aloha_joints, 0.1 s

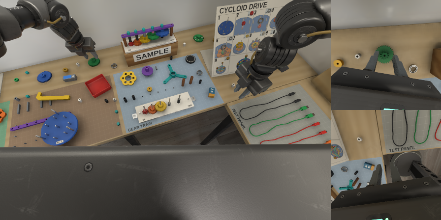R joints 107 43 -126 126 -63 -3 -125, 420 -300 121, 0 0 -100, -92 -40 0, 24. L joints 86 31 -113 55 -54 4 120, 694 379 46, 25 0 -97, 1 -100 0, 40. Torso joints 776. Base. Camera 111 -1 629, 42 0 -91, -1 -100 0
[1.501, 0.538, -1.981, 0.968, -0.939, 0.070, 2.095, 0.36, 1.873, 0.748, -2.194, 2.198, -1.108, -0.055, -2.188, 0.21, 0.776, 0.000, 0.000, 0.000]

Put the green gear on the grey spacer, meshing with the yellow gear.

[1.480, 0.543, -2.017, 0.939, -0.863, 0.136, 1.898, 0.36, 1.873, 0.748, -2.194, 2.197, -1.107, -0.055, -2.189, 0.21, 0.776, 0.000, 0.000, 0.000]
